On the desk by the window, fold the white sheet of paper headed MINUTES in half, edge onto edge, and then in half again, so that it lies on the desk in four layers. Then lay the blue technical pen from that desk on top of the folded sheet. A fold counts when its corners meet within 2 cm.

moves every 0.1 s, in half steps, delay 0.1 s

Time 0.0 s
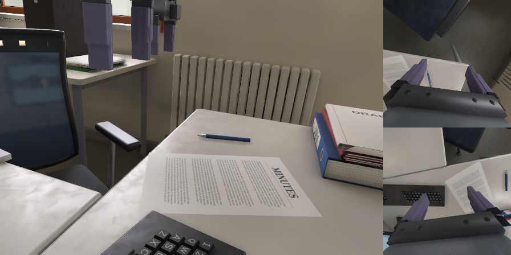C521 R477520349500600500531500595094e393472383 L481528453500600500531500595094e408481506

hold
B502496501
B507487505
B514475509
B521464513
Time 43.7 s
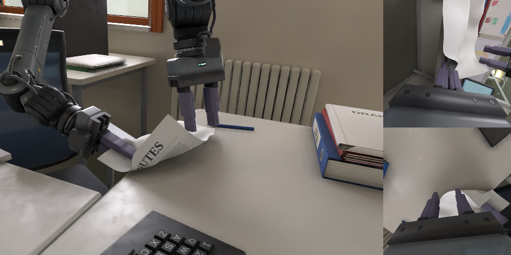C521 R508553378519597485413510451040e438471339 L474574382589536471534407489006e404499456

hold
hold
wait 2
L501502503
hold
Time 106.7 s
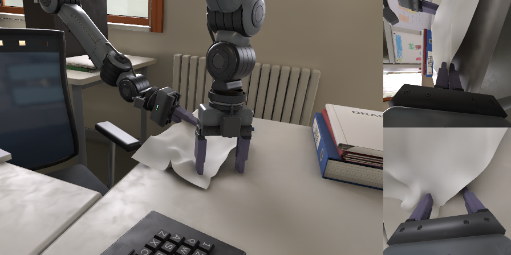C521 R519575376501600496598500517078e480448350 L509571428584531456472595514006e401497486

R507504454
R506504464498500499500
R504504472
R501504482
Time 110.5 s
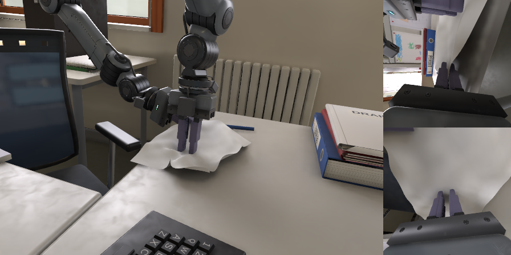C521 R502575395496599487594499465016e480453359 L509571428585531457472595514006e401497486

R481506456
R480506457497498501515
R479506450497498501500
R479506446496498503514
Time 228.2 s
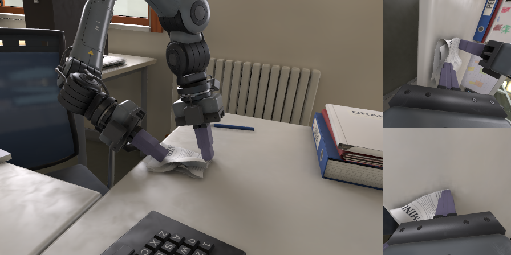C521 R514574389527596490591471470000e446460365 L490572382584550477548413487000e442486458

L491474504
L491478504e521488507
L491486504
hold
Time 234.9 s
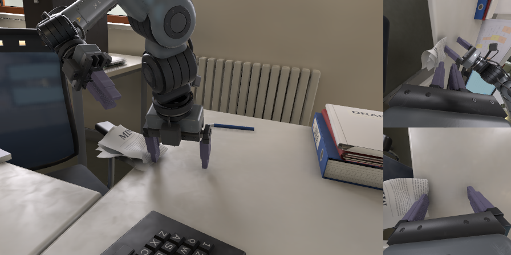C521 R499573382512593535597495478094e444458325 L459550398566556451546417467017e446482494

L447526476486518483500e447532494
L464530474486514483500e456528485
L480536473487512486500e458526482
L490544476488510489500
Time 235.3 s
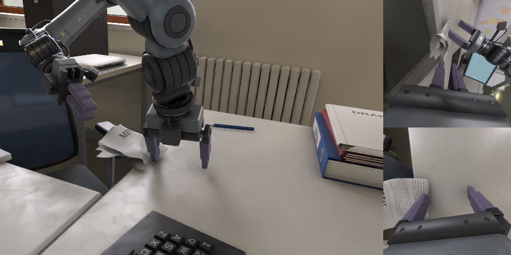C521 R499573382512593535597495478094e444458325 L449556393565543438531410470017e434489494

L496544482490506490500
L501532485492504493500
L499518493496502498500
hold
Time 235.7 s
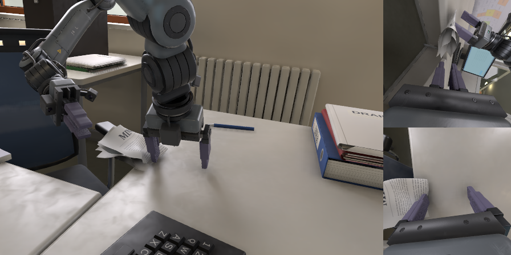C521 R499573382512593535597495478094e444458325 L448564389565535432524406475017e428493488

hold
hold
hold
L501498507503498495507
L502494517508498489517
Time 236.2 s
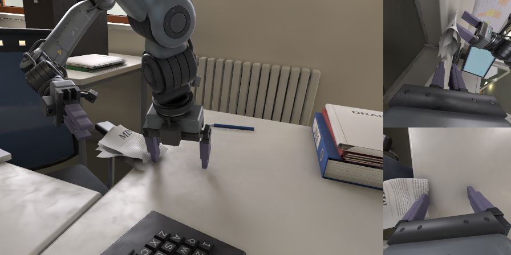C521 R499573382512593535597495478094e444458325 L448564389565534433524406475017e427493487

L501494523512496486500e485504510
L504492530516494483529e475506516
L505494532519494481500e468506517
L511496535522492480523e467506514
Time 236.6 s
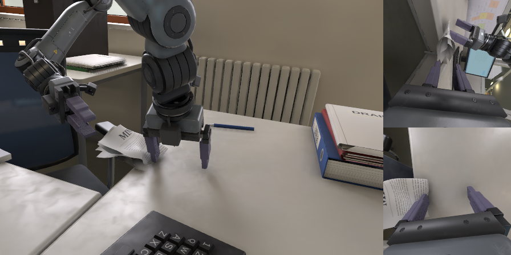C521 R499573382512593535597495478094e444458325 L449562395571533438514407466041e424494489

L513500534524490481500e464508508
L517502532524488481509e462510502
L521504529523488483500e462510495
L521506525520488484504e465510490
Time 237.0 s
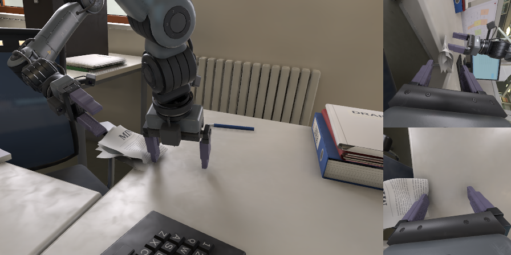C521 R499573382512593535597495478094e444458325 L453563402580532450504413450066e417496492

L516508520516490488500e468508487
L513506514512492491500e477506488
L509504509507494495500
hold
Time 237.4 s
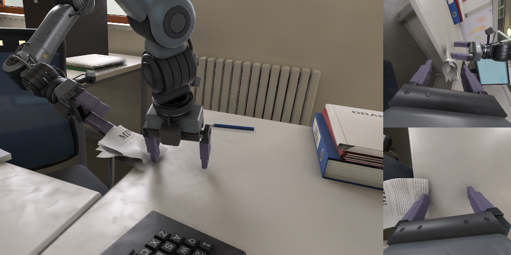C521 R499573382512593535597495478094e444458325 L456564406586530459500419441070e410497489

hold
hold
L506498497510502503500e501498510
L516496495517502507500e502496517
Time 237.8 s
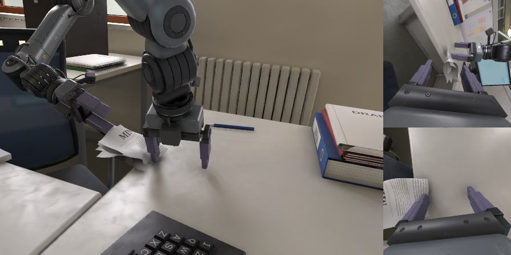C521 R499573382512593535597495478094e444458325 L456564406586531460501420440070e410498489

L526498494520502509500e511496513
L533500489520502509496
L540506485515500506500
L544512483507500504490
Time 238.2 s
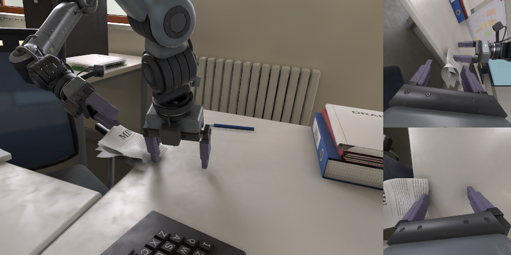C521 R499573382512593535597495478094e444458325 L463564404584542464504430429070e412497491

L542520482503500504500
L541524483503500504486
L533522486
L524518490502500501472
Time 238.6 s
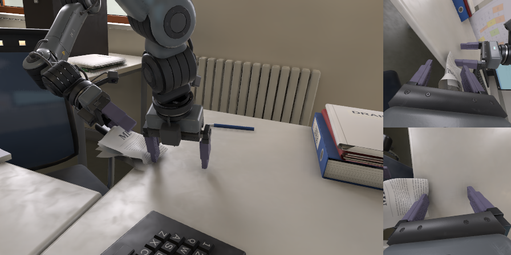C521 R499573382512593535597495478094e444458325 L472568400583544466506432427070e416497487

L512510495
hold
hold
L499502502500502500490
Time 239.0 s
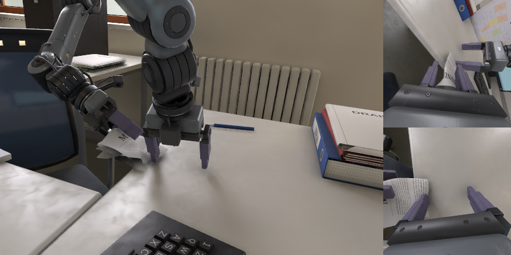C521 R499573382512593535597495478094e444458325 L475570399583545466506433426042e417497484

L498502499500502500490
L500500500500500500497
hold
L499500502498498499490
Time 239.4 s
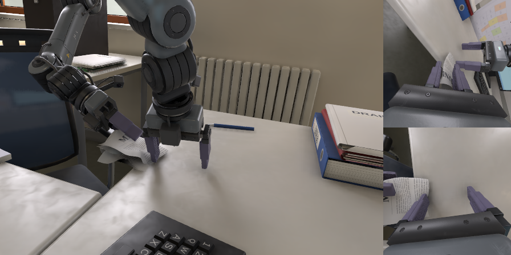C521 R499573382512593535597495478094e444458325 L475570399583545466506433426029e417497484

L497502501488496501500
L498502499478494502490
L498504499467492503500
L498504499458488502495
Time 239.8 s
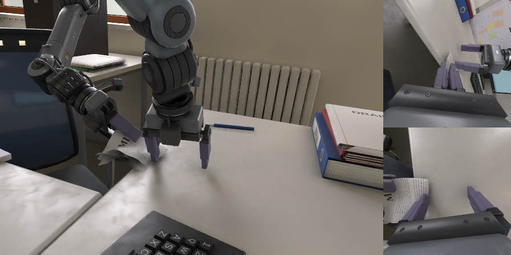C521 R499573382512593535597495478094e444458325 L474570399584541464509425435009e416498484

L498504499452484504495
L498504499453482507500
L501504498459484505500
L501502498466488504500e486504472
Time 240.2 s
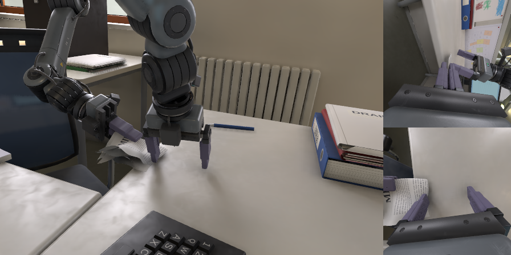C521 R499573382512593535597495478094e444458325 L474571399587531461518408466007e410499480

L501502498475490505500
L503500499485494503500
hold
hold
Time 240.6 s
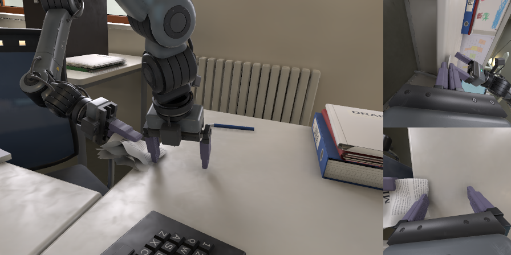C521 R499573382513593535597495478094e444458325 L474572399588527462522404483007e407499476

L503500499500498500500
hold
hold
L502500501500500500517
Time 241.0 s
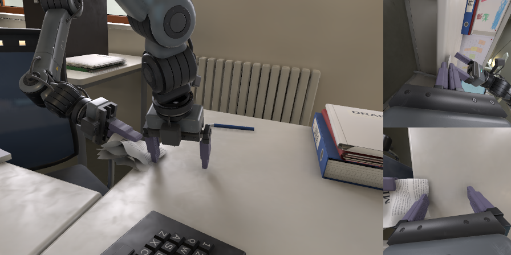C521 R499573382513593535597495478094e444458325 L474572399588527462522404483007e407500475

hold
hold
hold
hold
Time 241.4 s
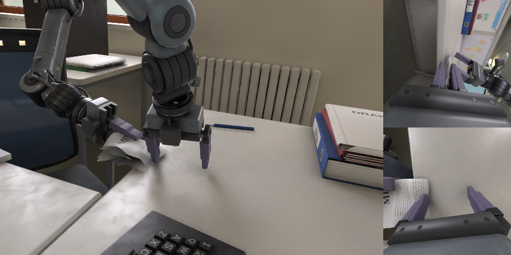C521 R499573382513593535597495478094e444458325 L474572399588527462522404483022e407500476

hold
hold
L491498504
L481496510
L467492514500500500503
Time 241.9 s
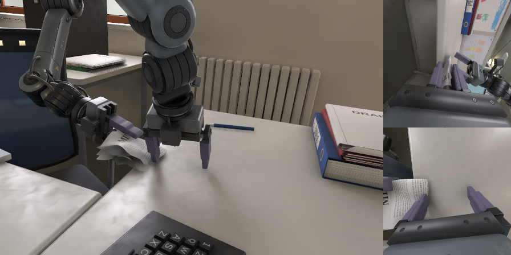C521 R499573382513593535597495478094e444458325 L473571399589527462522404483024e407500476

L456488517
L448484520500502500500
L442482519501504503500
L447482514503506506500
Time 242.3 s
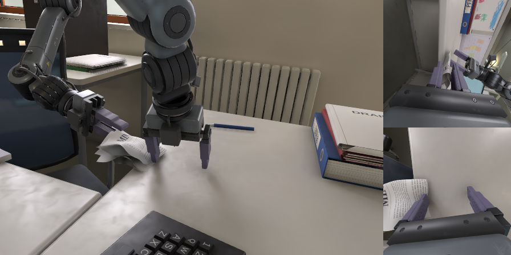C521 R499573382513593535597495478094e444458325 L463568403588528461522404483026e403499482

L453482507504510509500
L465482490502514508500e516492538
L472486471501518507500
L481490463499518506500
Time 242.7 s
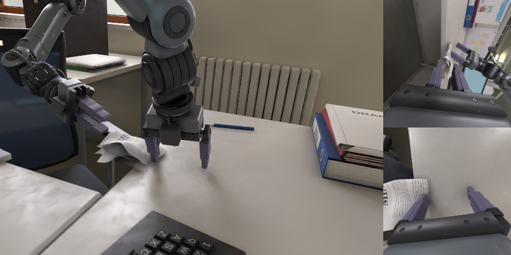C521 R499573382512593535597495478094e444458325 L454564403582534455527406478027e403498492

L485492465497514505500
L490496476498510504500
hold
hold
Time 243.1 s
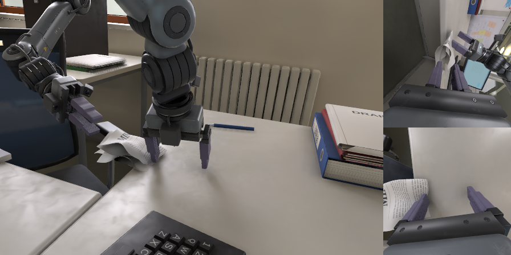C521 R499573382512593535597495478094e444458325 L451563396577536447528407477027e406497494

hold
hold
L503500506508500493510
L504500514518500487526
L506502519529500484500
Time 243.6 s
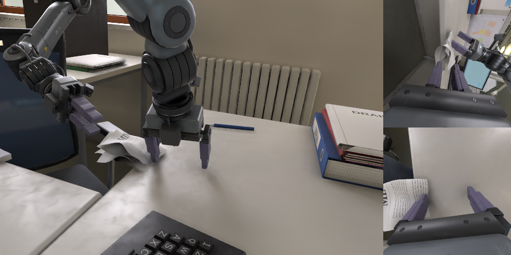C521 R499573382512593535597495478094e444458325 L452563397577536448526407474027e406497494

L510502524538498480533
L513504523545498476500
L516504520546500477509
L526506514544500481500
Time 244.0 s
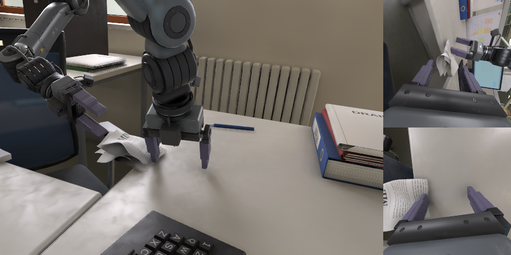C521 R499573382512593535597495478094e444458325 L454564402583537458512414450065e405498491

L538510505535498485500
L545514492521498491500e519504465
L549518485509498496492
L551522485
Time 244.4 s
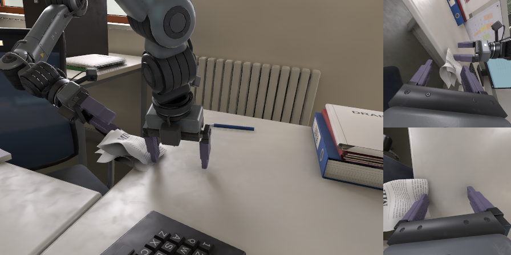C521 R499573382512593535597495478094e444458325 L461566403587537468504429429070e407499485

L548522483502500501486
L542518486
L533514489500498500482
L517508493
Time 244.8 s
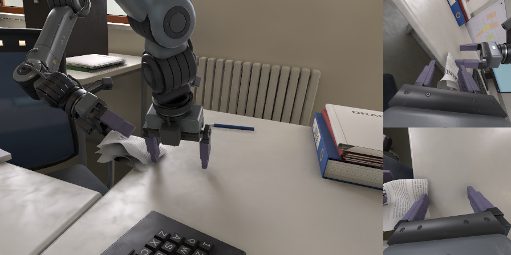C521 R499573382512593535597495478094e444458325 L472570399588537469503431428056e411499478

hold
hold
L499500502499500502488
hold
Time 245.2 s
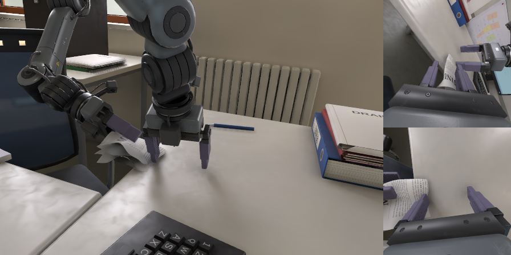C521 R499573382512593535597495478094e444458325 L474571398588537470504431428042e411499476

L500500500500500500490
L498502499490498501490
L498502499478496504490
L499502502468492505490
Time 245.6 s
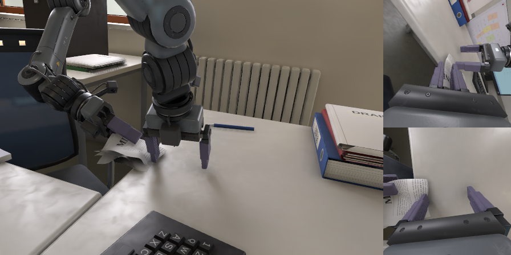C521 R499573382512593535597495478094e444458325 L474571398588536469505428430020e411499476

L498502504459488508490
L497502501453486511500
L498500499453486511500
L500500500458488511495
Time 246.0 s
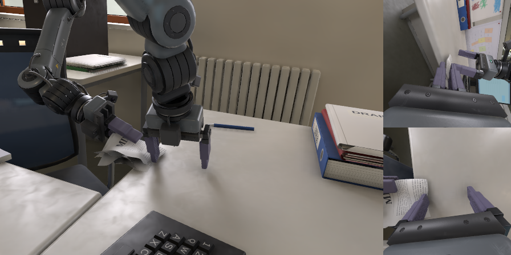C521 R499573382512593535597495478094e444458325 L474572399589532466515412456010e408500476

L499500502465490511495
L499502502476492507500
L500502500486496504500
L500500500495498502500
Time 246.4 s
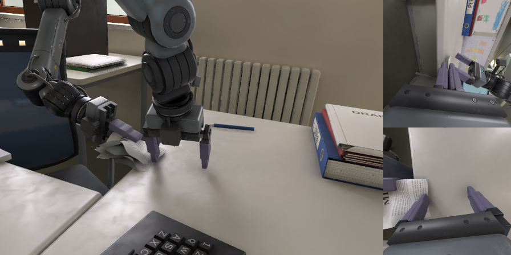C521 R499573382512593535597495478094e444458325 L474572399589529465524405482007e405500475

hold
hold
L500500500500500500529
hold
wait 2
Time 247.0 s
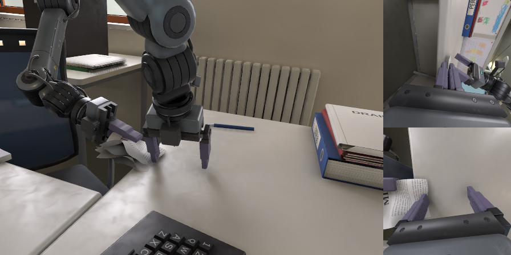C521 R499573382512593535597495478094e444458325 L474572399589529465525404484007e404500475

hold
hold
hold
hold
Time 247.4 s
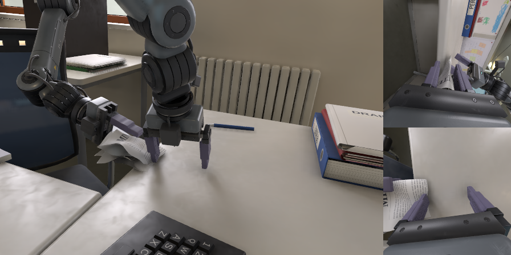C521 R499573382512593535597495478094e444458325 L474572399589529465525404484036e405500475

L499500502501500498514
L499500502508504498500e511500501
L498500499518506496511
L502498501526508494500
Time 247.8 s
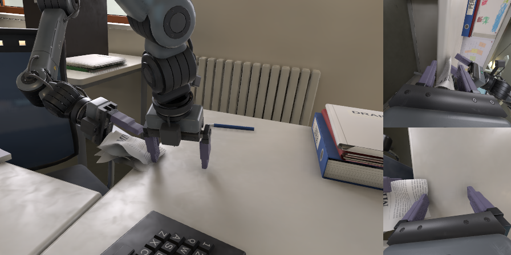C521 R499573382512593535597495478094e444458325 L474572399589529465524405482050e405500475

L500498500532510492504
L499498502534512491500
L500498500536512492500
L500498500538512493500
